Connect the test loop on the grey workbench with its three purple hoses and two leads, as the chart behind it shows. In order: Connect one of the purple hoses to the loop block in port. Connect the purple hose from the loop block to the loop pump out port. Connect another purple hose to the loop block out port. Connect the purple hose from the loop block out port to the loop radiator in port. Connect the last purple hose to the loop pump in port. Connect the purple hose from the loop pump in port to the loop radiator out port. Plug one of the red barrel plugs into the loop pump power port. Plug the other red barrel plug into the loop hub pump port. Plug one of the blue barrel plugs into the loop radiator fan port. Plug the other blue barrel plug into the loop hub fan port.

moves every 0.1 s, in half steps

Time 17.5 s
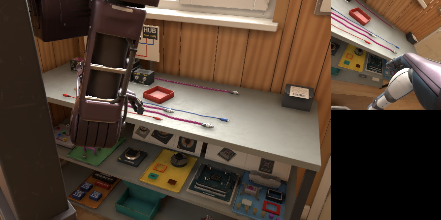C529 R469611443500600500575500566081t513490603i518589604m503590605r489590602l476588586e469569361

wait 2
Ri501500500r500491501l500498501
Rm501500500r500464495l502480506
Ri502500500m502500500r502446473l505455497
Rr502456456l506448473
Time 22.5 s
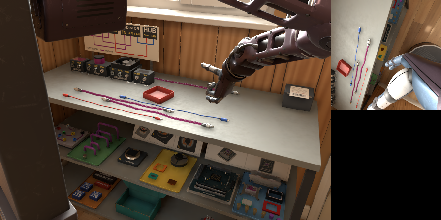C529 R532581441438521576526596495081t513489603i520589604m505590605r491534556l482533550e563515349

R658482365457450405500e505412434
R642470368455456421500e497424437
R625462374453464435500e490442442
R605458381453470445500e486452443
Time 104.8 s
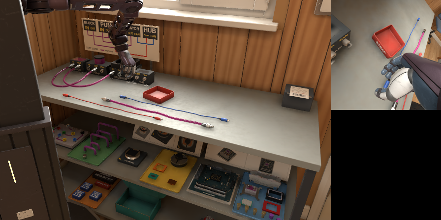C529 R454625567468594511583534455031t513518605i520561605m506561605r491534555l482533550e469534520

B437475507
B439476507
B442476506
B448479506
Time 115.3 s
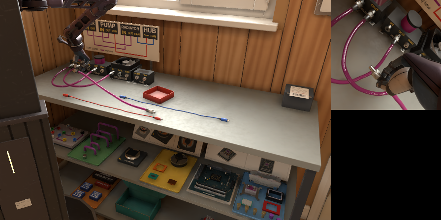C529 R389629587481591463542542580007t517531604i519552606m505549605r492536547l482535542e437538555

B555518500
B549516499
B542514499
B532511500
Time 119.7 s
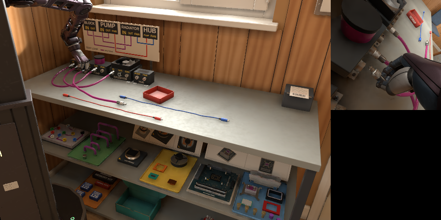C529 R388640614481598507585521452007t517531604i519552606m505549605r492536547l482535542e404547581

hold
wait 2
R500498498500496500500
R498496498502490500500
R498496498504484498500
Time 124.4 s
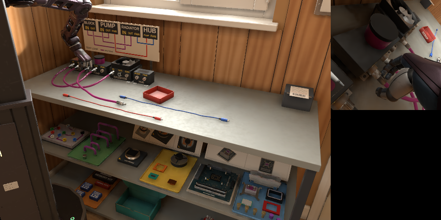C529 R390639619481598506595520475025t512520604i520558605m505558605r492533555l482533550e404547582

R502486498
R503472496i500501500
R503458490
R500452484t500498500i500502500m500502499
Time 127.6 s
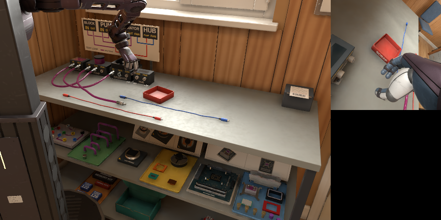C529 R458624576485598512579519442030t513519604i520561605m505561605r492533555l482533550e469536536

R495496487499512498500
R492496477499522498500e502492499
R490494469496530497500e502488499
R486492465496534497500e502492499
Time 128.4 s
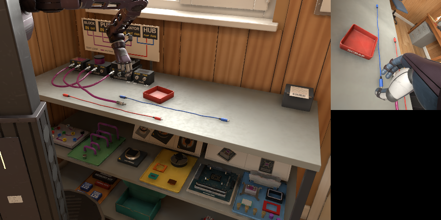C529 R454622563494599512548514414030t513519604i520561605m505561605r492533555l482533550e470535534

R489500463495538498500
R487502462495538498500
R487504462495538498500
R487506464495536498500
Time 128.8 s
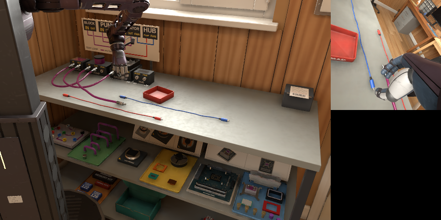C529 R452623557498599510527510404030t513519604i520561605m505561605r492533555l482533550e472536532

R487508464496536500500e509500486
R489512463494538501500e506502490
R489512463494538501500
R489514463494538501500
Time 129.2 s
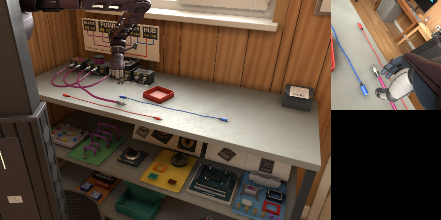C529 R450626548501600506498506400030t513519604i520561605m505561605r492533555l482533550e473536529

R487516464496536500500
R487520464496536500500
R489520463494536501500
R490520464495536503500
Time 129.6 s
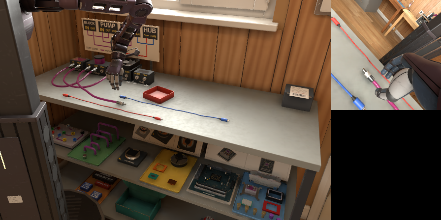C529 R448629542501600502475503403030t513519604i520561605m505561605r492533555l482533550e475538525

R490518469496532502500
R491514475496524502500
R493508483498518501500
hold
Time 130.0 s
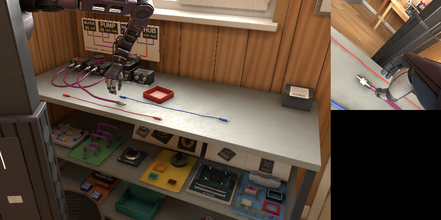C529 R447632536501600500458500409030t513519604i520561605m505561605r492533555l482533550e476539522

R498500496
hold
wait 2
R501516497
R504536495500498500500
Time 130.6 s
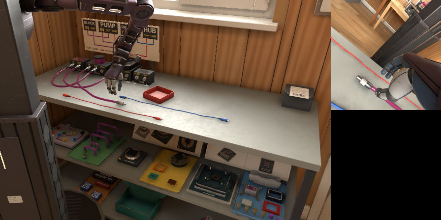C529 R447634536501600500456500410030t513519604i520561605m505561605r492533555l482533550e476540522

R506550494
R504554495501498502500t500504500i499495500m500495500e486538512
R502548495e487538509
R500534496500498500500t500504500i500495500m500494500
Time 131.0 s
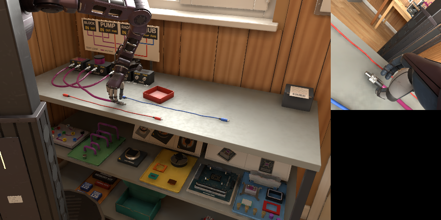C529 R448644535500600500458500409024t513521604i520557605m505557606r492533555l482533550e474546525

R497518499t500504500i500495500m500494500
Ri500495500m500494500
Rt500503501i500495500m500494500
R500498500t500503501i500495500m500494500
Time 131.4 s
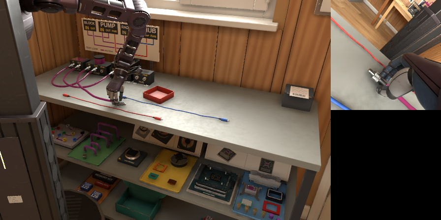C529 R448646535500600500458500409014t513525604i520552605m505551606r492533555l482533550e473548526

Rt500504500i500495500m500494500
Rt500501500m500499500
Rt501518494i499493497m500492496r500500499l500500499
Rt504533484i497486493m499485491r500500498l500500498
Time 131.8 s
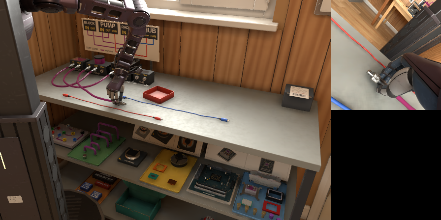C529 R448646535500600500458500409011t513525605i520548606m505548606r492533555l482533550e473548526

Rt506542474i496481490m498480487r500500497
Rt506542474i496479489m498478486l501500498
Rt506540475r500500498l501500498
Rr500500498
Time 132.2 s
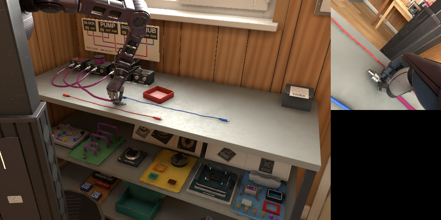C529 R448646535500600500458500409008t513528604i519549605m505548606r492533552l483533547e473548526

Rt506541475r500500498l500500498
R497490499
R497472499i496478489r500500498l500500498
R496456505502496499500
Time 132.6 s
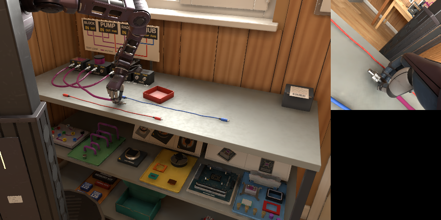C529 R448644535500600500458500409008t513528604i520549605m505548606r492533550l482533545e474546525

R493444513504486498500
R490452524508478498500r500501499l500501499
R485474531511470499500
R482490534512466498500
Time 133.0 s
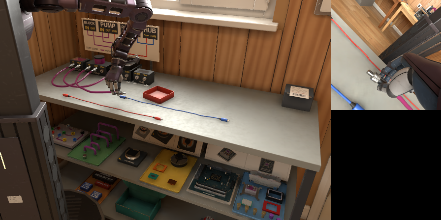C529 R447636539500600505471505404008t512528604i521548605m506548606r492534549l482534544e475542524

R481496537512464498500m498477486r499501499l500501499
R483496536512464498500
R483496536513464500500
R483496536513464500500
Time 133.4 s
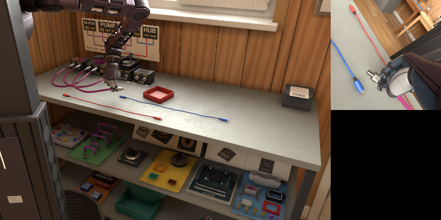C529 R444635547499599514497514401008t512528604i521548605m505548606r491535548l482535543e472542529

R483498536513464502500r500501499
R483498536511464503500
R483498536511462503500
R484498538510462502500
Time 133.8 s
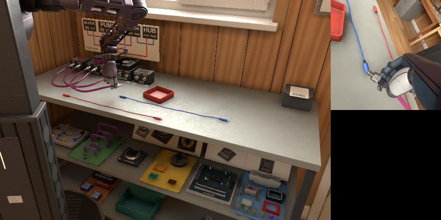C529 R440635555492598521522522405008t512528604i521548605m505548606r491536547l482535543e469543533

R484500538508464502500
R484500538506464503500e482496526
R484502538507462505500
R484502538506462503500
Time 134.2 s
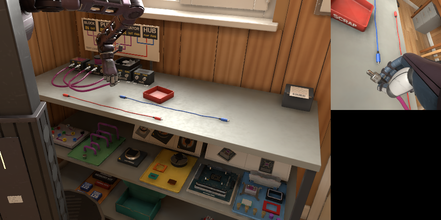C529 R437635562485596522542527413008t512528604i521548605m505548606r491536547l482535543e466542538

R482502539505462504500
R483502541504462503500
R483502541502462504500
R482504539502462504500
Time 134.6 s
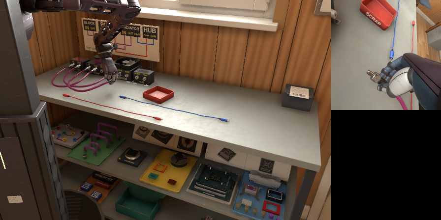C529 R434636571476595519565531430008t512528604i521548605m505548606r491536547l482535543e462543543

R483504541502462504500
R487506543502464504500
R491506550502466504500
R499510557502472504500
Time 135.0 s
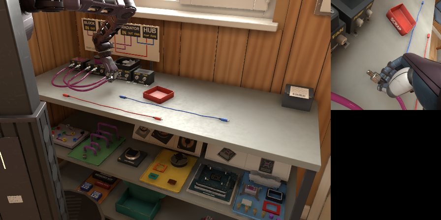C529 R431637580469594513580533450008t512528604i521548605m505548606r491536547l482535543e457544547

R510512561501482502500
R516512555503490501500
R515510546502496499500
R512506527
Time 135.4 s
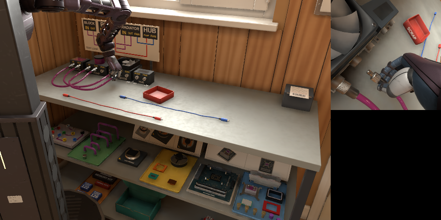C529 R434640591467594510584534457008t512528604i521548605m505548606r491536547l482535543e451547551

hold
hold
R497498499
hold
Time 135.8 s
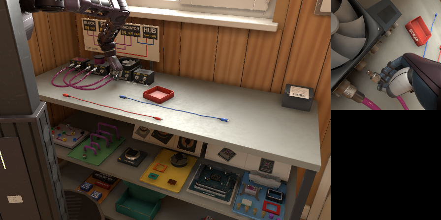C529 R434640593467594510584534457008t512528604i521548605m505548606r491536547l482535543e450548551

hold
R504498507498502501500
R508496514495504503500
R508496516496504502500
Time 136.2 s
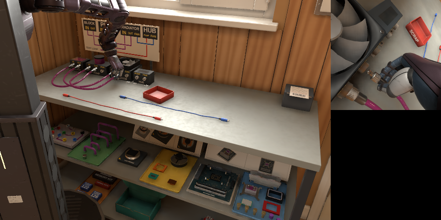C529 R435640595466594509583534455008t512528604i521548605m505548606r491536547l482535543e449549552

R507498512
R504498507
R499498503500500500500
hold
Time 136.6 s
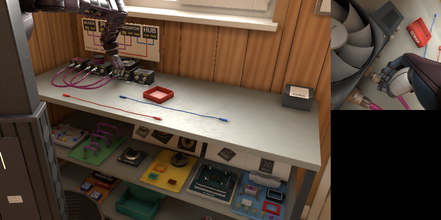C529 R436640596466594509582534454008t512528604i521548605m505548606r491536547l482535543e448550552

hold
R504496520
R511496537
R509496534
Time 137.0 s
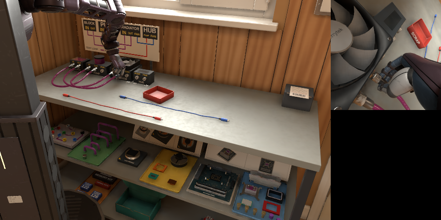C529 R437640598466594507582534454008t511528604i521548605m505549606r491536547l482535543e445551553

R505494527
hold
hold
R499498507
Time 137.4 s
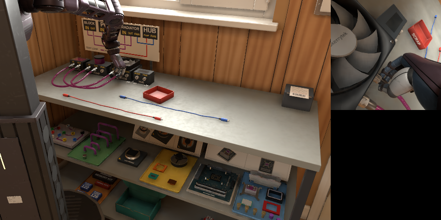C529 R437640599466594507582533454008t510529604i521548605m505549607r491536547l482535543e444552554

R498498496
R496498493
R495498491
hold
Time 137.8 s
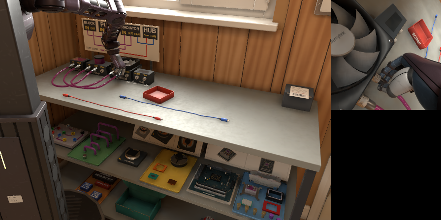C529 R437640599466594509582534454008t512528604i521548605m505549606r491536547l482535543e446550553

hold
R496498497t507541476i494479490r500501500
R497498499t505532484i496486493m499484490r500500501l500500501
Rt502509497i498500499m500500497r500499505l500499502
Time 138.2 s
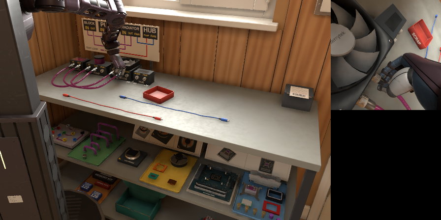C529 R437640599466594509582534454008t512528604i521548605m505549606r492536547l482535543e446550553

R499500498t501491500i500510500m500511499l501498506
Rt501489500i500512500m501512499r500499507l500499504
R501498497t501487500i500512500m500511500
Rt500493500i499505500m500504500r500499503l500500501
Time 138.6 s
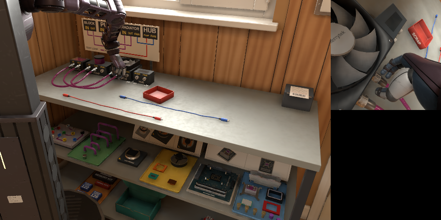C529 R437640599466594509582534455029t513519604i521560605m505560605r492534554l482533548e446550553

Rt500498500l500500501
Rt500501500
R501492497i500499500l500500501
R505480497
R508466494
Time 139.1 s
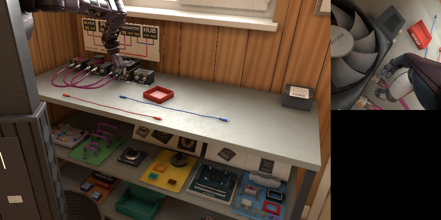C529 R438638599466594509582534454031t513518604i520561605m505561605r492534555l482533549e447549553

R507456487l501500501e528464492
R499452478
R491452471
R488456468
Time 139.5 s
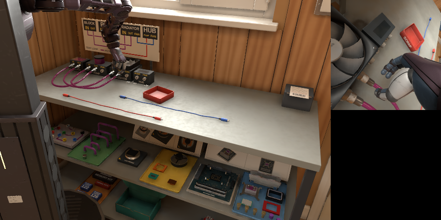C529 R438631596466594509582534454031t513518604i520561605m505561605r492534555l482533550e454542550

R488466473
R490478481
hold
hold
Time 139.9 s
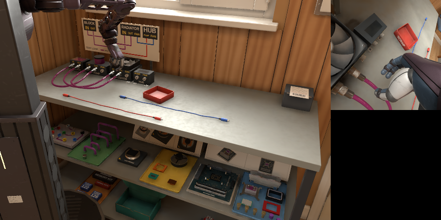C529 R437625591466594509582534455031t513518604i520561605m505561605r492534555l482533550e457538548

hold
R499498498 B497502501
B487507506
B472513512
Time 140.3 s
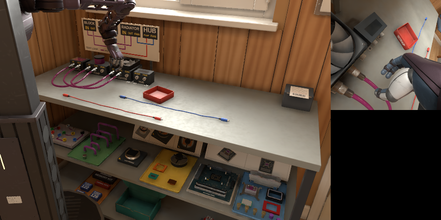C529 R435625590466594508582534455031t513518604i520561605m505561605r492534555l482533550e456538546

B459519517
B451523521
B448524522
R498500501 B451523521
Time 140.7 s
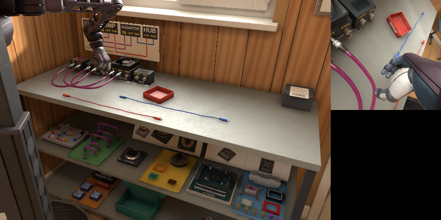C529 R423624575466594507585534459031t513518604i520561605m505561605r492534555l482533550e444538531

B458519518
B469514513
B483508507
hold
